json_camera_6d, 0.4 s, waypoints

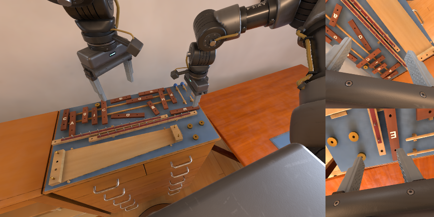R 127 -42 618, 0 66 76, -30 -72 63, 55. L -131 -64 407, 0 65 76, -61 60 -51, 91. Base. Camera 1522, 0 -65 -76
{"right": {"position": [0.127, -0.042, 0.618], "rotation": [-0.954, 0.229, -0.193, -0.299, -0.720, 0.626], "gripper": 0.055}, "left": {"position": [-0.131, -0.064, 0.407], "rotation": [0.793, 0.463, -0.396, -0.609, 0.604, -0.514], "gripper": 0.091}, "base": [0.000, 0.000, 0.000]}

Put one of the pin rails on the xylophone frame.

{"right": {"position": [0.127, -0.012, 0.650], "rotation": [-0.954, 0.223, -0.199, -0.299, -0.724, 0.622], "gripper": 0.021}, "left": {"position": [-0.155, -0.049, 0.423], "rotation": [1.000, -0.024, 0.018, 0.030, 0.759, -0.650], "gripper": 0.082}, "base": [0.000, 0.000, 0.001]}
